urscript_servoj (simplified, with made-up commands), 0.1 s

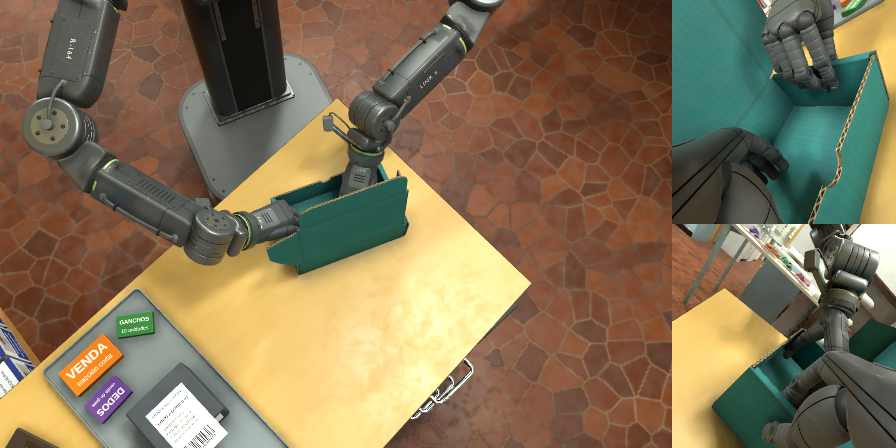R joints 68 43 -80 80 122 -62 -76, 519 -121 51, -3 20 -98, -12 97 20, 5, tips 14 30 105, 17 48 106, 3 46 105, -10 45 102, -22 49 92. L joints 74 32 -94 100 51 -49 46, 524 8 32, -4 -6 -100, -81 59 -1, 56, tips 13 -5 104, 18 -74 105, 3 -74 105, -11 -75 102, -23 -76 91. Torso joints 644. Base. Camera 940 -221 1184, -31 16 -94, 42 91 1
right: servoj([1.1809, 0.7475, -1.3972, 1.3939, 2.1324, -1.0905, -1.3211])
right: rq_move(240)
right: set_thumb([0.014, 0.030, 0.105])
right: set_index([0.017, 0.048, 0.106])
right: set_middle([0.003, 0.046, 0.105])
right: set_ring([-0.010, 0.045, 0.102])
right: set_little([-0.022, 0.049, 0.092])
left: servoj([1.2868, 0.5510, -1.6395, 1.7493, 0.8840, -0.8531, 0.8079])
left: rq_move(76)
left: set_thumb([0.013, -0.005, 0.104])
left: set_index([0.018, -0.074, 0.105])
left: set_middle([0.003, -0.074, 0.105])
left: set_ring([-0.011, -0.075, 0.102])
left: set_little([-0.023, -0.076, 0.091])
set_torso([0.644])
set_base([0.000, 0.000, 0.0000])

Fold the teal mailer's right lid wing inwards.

right: servoj([1.2119, 0.6899, -1.4090, 1.2613, 2.1838, -1.2242, -1.4607])
right: rq_move(255)
right: set_thumb([0.013, 0.044, 0.100])
right: set_index([0.017, 0.037, 0.102])
right: set_middle([0.004, 0.042, 0.103])
right: set_ring([-0.010, 0.043, 0.101])
left: servoj([1.2802, 0.5330, -1.6358, 1.7607, 0.8540, -0.8795, 0.8490])
left: rq_move(75)
left: set_thumb([0.013, -0.004, 0.104])
left: set_ring([-0.011, -0.074, 0.102])
set_base([0.000, 0.000, -0.0002])
